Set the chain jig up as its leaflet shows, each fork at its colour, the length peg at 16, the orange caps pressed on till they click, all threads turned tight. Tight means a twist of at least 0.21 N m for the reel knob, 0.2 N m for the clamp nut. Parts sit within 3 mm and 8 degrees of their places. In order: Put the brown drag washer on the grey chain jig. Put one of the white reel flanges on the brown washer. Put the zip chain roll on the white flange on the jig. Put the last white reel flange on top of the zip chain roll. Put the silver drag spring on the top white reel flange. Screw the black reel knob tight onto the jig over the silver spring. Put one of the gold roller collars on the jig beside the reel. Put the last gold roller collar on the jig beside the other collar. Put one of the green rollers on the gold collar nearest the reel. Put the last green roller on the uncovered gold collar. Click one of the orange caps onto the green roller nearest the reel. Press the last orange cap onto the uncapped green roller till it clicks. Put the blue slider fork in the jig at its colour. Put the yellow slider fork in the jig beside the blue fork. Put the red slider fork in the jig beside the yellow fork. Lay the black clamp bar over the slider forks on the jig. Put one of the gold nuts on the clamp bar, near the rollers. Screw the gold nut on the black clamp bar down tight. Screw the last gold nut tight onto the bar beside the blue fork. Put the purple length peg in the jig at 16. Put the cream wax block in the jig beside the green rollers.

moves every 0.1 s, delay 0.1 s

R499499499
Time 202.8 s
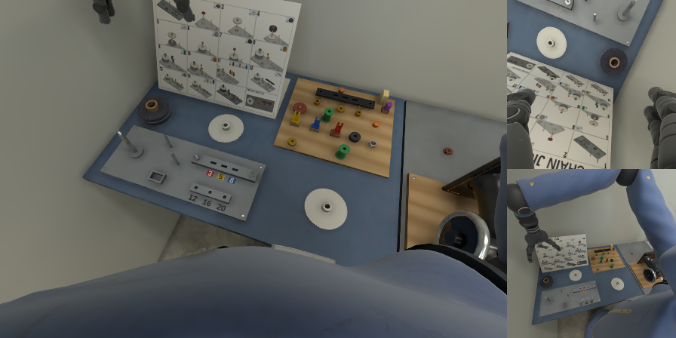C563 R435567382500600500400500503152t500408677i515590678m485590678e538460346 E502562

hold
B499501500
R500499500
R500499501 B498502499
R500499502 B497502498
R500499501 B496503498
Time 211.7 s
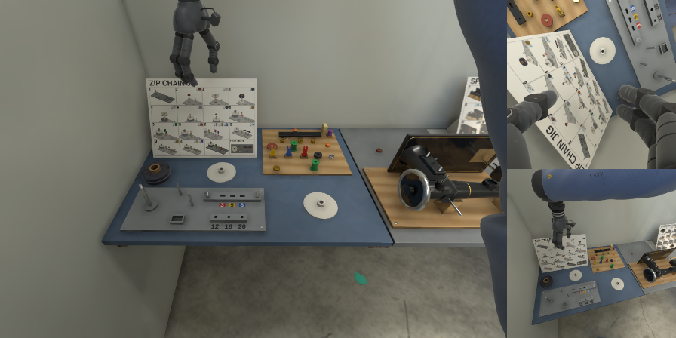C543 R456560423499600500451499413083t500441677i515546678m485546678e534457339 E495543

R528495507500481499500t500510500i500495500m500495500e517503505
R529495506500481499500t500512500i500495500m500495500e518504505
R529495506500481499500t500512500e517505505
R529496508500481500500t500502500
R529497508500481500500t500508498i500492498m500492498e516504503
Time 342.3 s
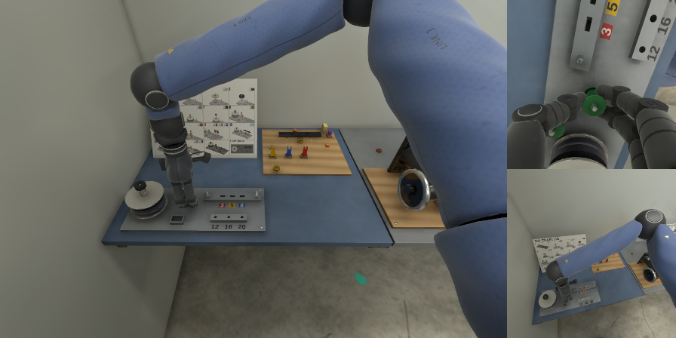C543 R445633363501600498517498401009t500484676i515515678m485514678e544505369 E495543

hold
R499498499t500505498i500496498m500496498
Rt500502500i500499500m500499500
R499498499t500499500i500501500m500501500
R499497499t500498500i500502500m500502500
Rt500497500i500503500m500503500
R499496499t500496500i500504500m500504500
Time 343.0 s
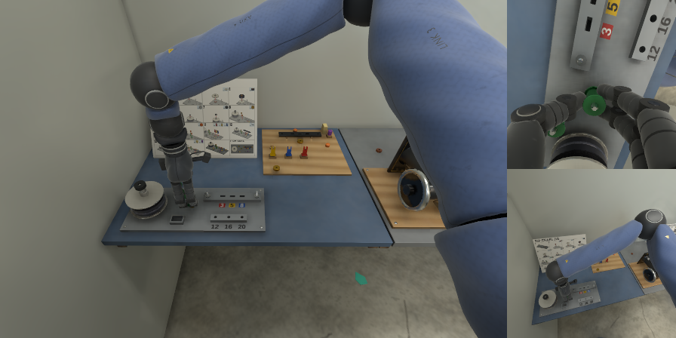C543 R445632363500600498517498401013t500481676i515517678m485516678e544505369 E495543

R499486499t500491500i500510500m500510500
R500473499t500492500m500509500e504481493
R501459500
R503450501
R510448506
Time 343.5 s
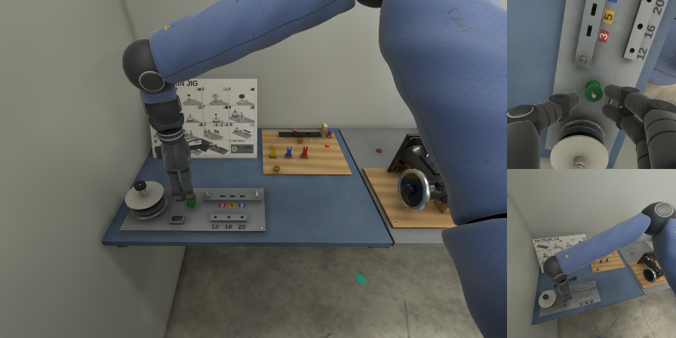C543 R445620363500600498517498401032t500472677i515527678m485526678e546497366 E495543

R517451511
R526458517500501499500
R534466521e532470482
R540475525500501500500e533468479
R543482526e535479484
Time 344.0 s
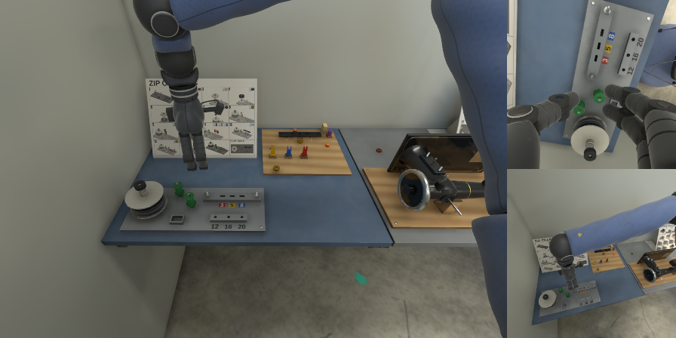C543 R458598371500600499516499401033t500472677i515527678m485527678e560482359 E495543

R544491527500501500500e537494492
R545497529e536502495
R546501529500501499500e534504495
R546503528501501499500
R545505527501501499500
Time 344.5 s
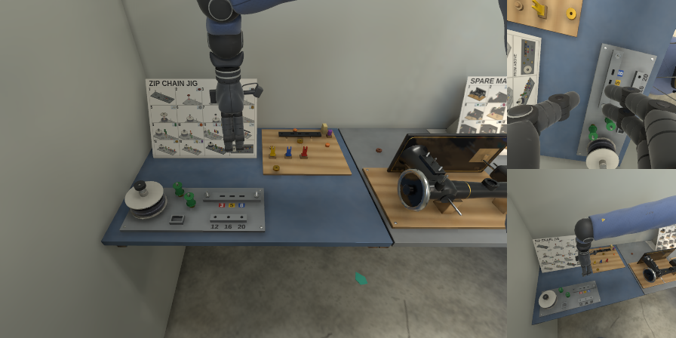C543 R482595387500600498514498401033t500472677i515527678m485527678e579477353 E495543

R544508527
R544510527501501499500e528510497
R545512527e527509496
R544512526501501500500e526511497
R544514526e524513498
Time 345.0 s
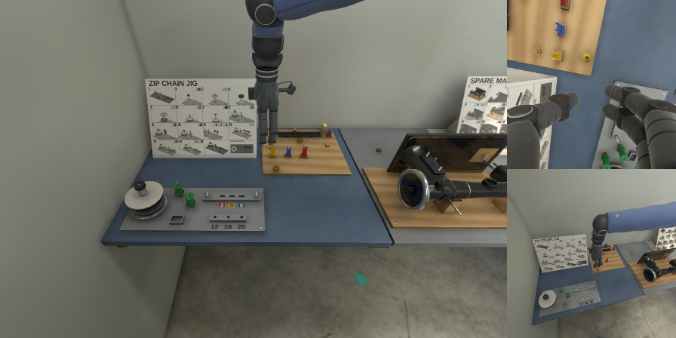C543 R505601401500600499513499401033t500472677i515527678m485527678e595482350 E495543

R544515527501501499500e525520501
R543516527501501499500
R543517526
R543517526501501500500
R542518525501502500500
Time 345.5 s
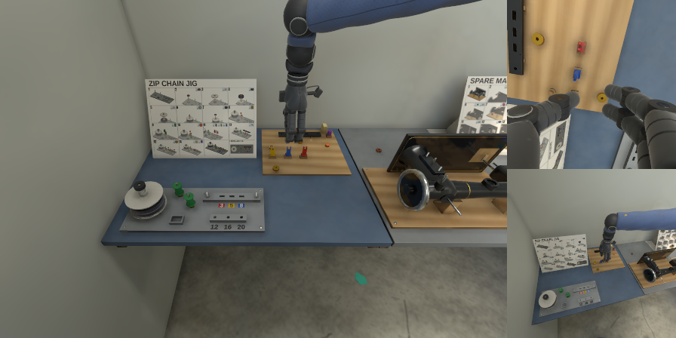C543 R528610416500600499512499401033t500472677i515527678m485527678e608490349 E495543

R542518526
R542519526e511514501
R542520525501501499500
R541520525
R541521525e512525504
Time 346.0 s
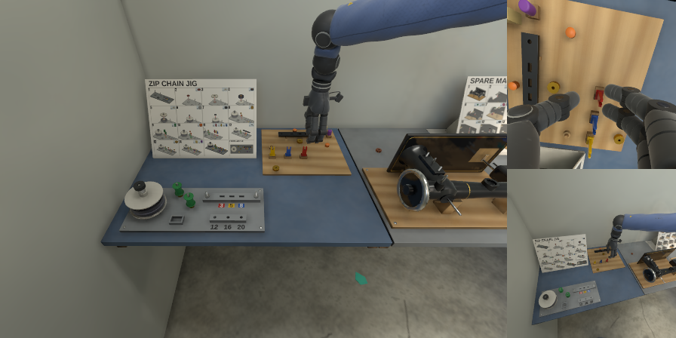C543 R551621430499600499509499400033t500472677i515527678m485527678e616498349 E495543

R540522524
R538522523501501500500e510528505
R530519518e509530506
R521514512e507523504
R509506506e501513504
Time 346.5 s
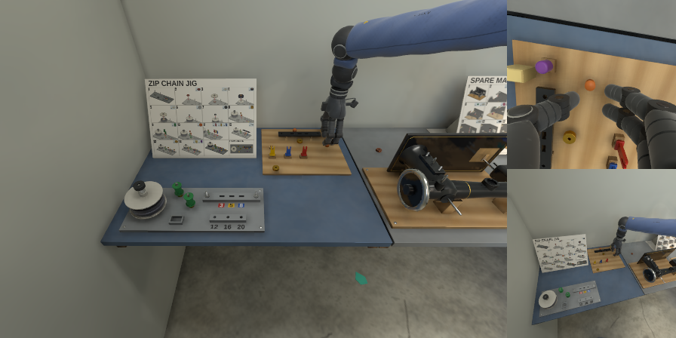C543 R570632442499600499509499400033t500472677i515527678m485527678e621510351 E495543

hold
R499498499
hold
hold
hold
R499501499t500505500i500495500m500495500
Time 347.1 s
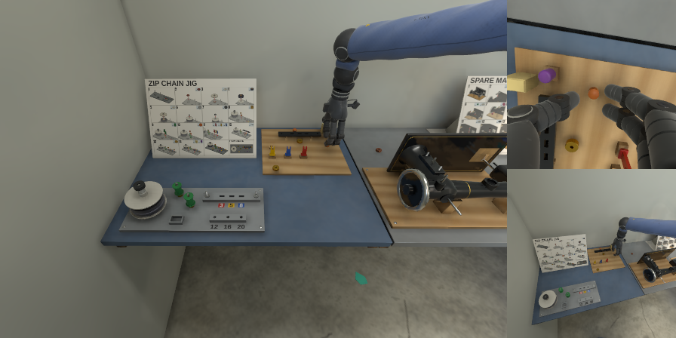C543 R571634443499600500509500400033t500472677i515527678m485527678e622513351 E495543

R499504499
R499506499t500505500i500495500m500495500
R499507500t500502499i500498499m500498499
R499506499t500505499i500496499m500496499
R499504499t500501500i500499500m500499500
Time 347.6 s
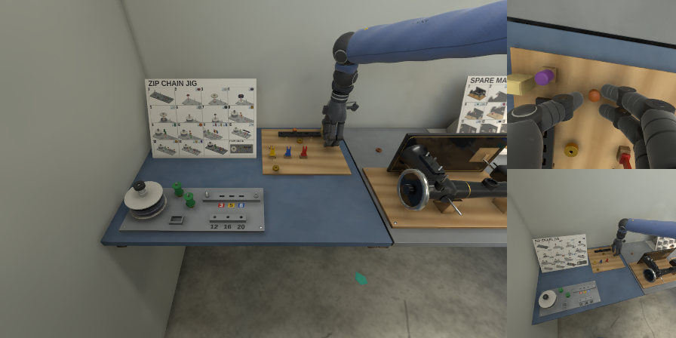C543 R571636443499600500508500400022t500477676i515522678m485522678e622514352 E495543

R499502499t500503499i500497499m500497499
R499501499t500498501i500500501m500501501
hold
Rt500498501
hold
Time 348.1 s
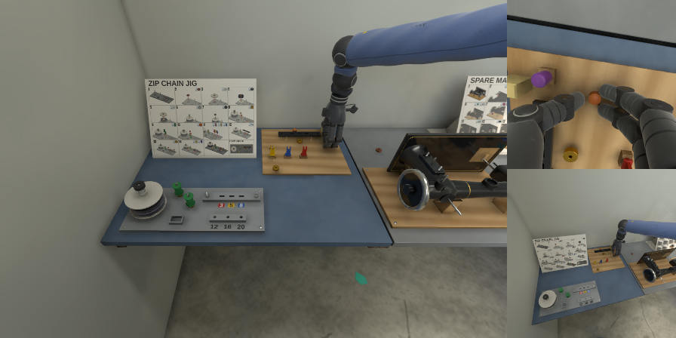C543 R571638443499600500508500400019t500479676i515520678m485520678e622515352 E495543

Ri500501500
Rt500504500i500496500m500496500
R499500499t500505500i500495500m500495500
Rt500505500i500495500m500494500
Rt500505500i500495500m500495500
Rt500505500i500495500m500495500
Rt500505500i500495500m500494500
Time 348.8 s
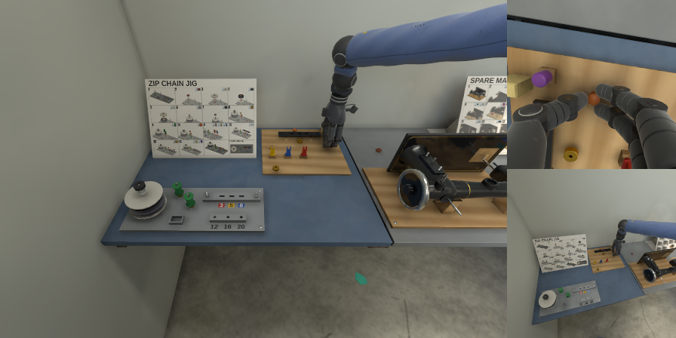C543 R571638443499600500509500400008t500484677i515514678m485514678e622515352 E495543

Rt500501499i500499499m500499499
Rt500504498i500497498m500497498
R499499498t500506497i500496498m500497498
R499493498
R496484497t500505498
R487474493
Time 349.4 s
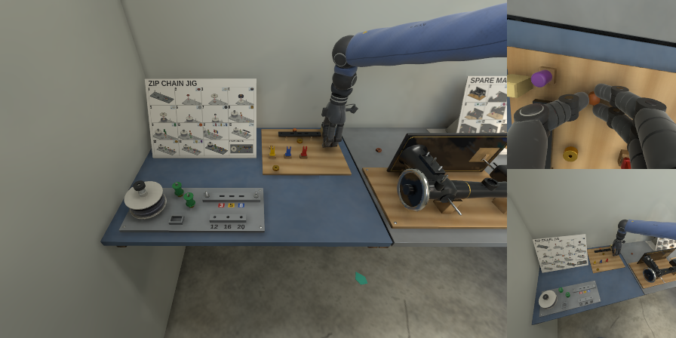C543 R571638443499600500509500400005t500485676i515513678m485513678e622515352 E495543

R475468487
R463469482e489484501
R455475478e485486504
R451482476499500499500e482490507
R449485475e482494508
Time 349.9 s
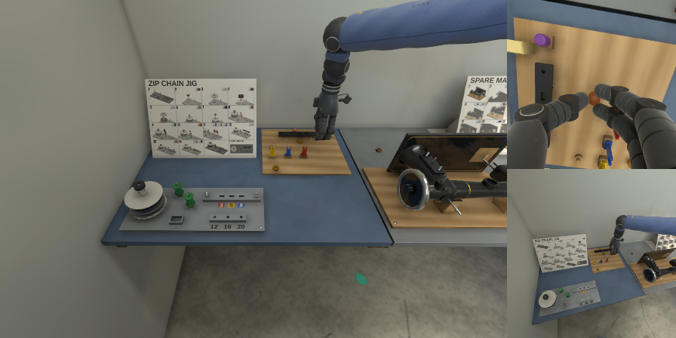C543 R557624436499600501509501400005t500485676i515513678m485513678e619507351 E495543

R448489474498500500500e480495509
R448490473e480496509
R448492474e478497510
R448493474e476498511
R448495474e475499511
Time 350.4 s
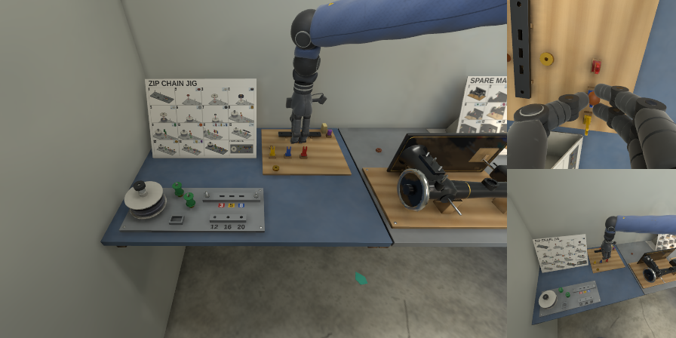C543 R531619423500600499508499400005t500485676i515513678m485513678e609503354 E495543

R448495474499500501500e474499511
R448496473498500501500e470498511
R447496474e464487508
R447498474499500500500e461486507
R448497474e463492508
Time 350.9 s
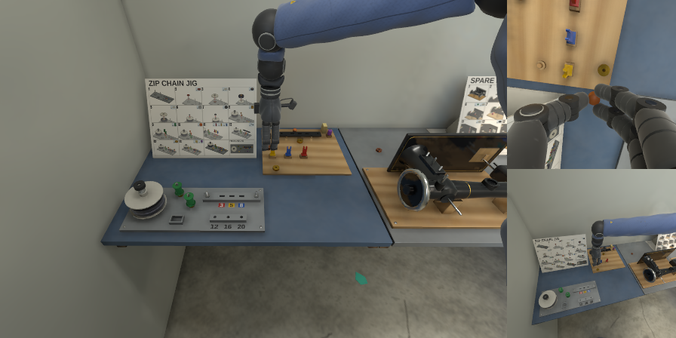C543 R504618410500600498508498400005t500485676i515513678m485513678e594499359 E495543

R448498473e466501510
R448499474499500501500e465504510
R448500474e463505510
R448500474499500500500e461505509
R448501473499500500500e460505508
